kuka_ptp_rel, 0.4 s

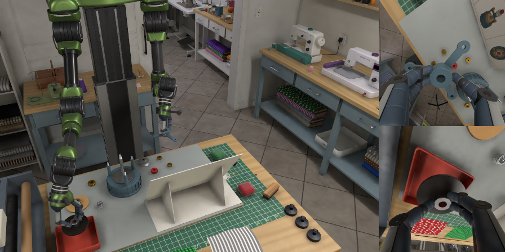R joints 15 37 49 -21 -52 -123, 728 -401 954, 17 17 -97, -51 86 6, 24, tips 0 -21 145, 12 18 146, -12 22 147. L joints -13 0 125 14 -89 162, 464 110 1083, -3 2 -100, 82 -58 -3, 34, tips 0 26 145, 12 -25 147, -12 -25 146. Torso joints 780. Base. Camera 1696 -336 1971, -76 35 -55, 42 91 0

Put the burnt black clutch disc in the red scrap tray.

R: PTP_REL {A1 0.01, A2 0.09, A3 -0.24, A4 -0.04, A5 0.14, A6 0.06}
R: GRIP(9.2)
L: PTP_REL {A1 -0.04, A2 -0.02, A3 -0.08, A4 -0.02, A5 0.10, A6 0.01}
L: GRIP(18.8)
L: SET_index({index_x 0.0, index_y 1.0, index_z 0.0})
L: SET_middle({middle_x 0.0, middle_y -1.2, middle_z 1.2})
SET_torso({t1 -4.6})
